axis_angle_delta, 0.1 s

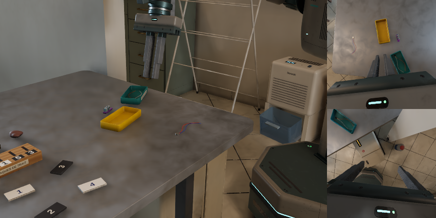R 672 -161 182, 0 0 -100, 0 -100 0, 128. L 802 158 103, 20 23 -95, 74 -68 -1, 16. Camera 1034 1140 414, -24 -89 -38, -96 26 1

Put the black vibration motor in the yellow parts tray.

left position: 3.3 -4.1 -2.8; rotation: 0.32 -0.33 0.89 7.3
